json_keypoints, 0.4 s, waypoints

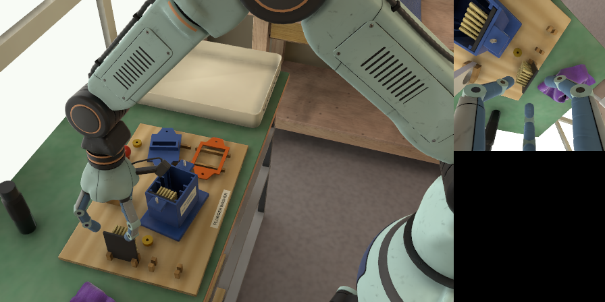R 454 269 126, -5 13 -99, -38 92 14, 58, tips 0 -37 147, 33 19 147, -32 18 147. Base. Camera 4 525 814, 42 -55 -72, -79 -62 1
{"arm": {"points": [460.6, 254.0, 244.4, 468.8, 233.5, 120.1, 439.3, 305.4, 131.1], "thumb": [0.0, -37.3, 146.8], "index": [32.8, 18.6, 147.1], "middle": [-31.8, 18.2, 146.6]}, "base": [0.0, 0.0, 0.000]}

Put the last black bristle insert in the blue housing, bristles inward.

{"arm": {"points": [458.4, 257.9, 204.5, 466.8, 237.0, 80.1, 436.4, 309.7, 91.2], "thumb": [0.0, -37.8, 146.9], "index": [32.9, 18.7, 147.1], "middle": [-31.7, 18.0, 146.6]}}
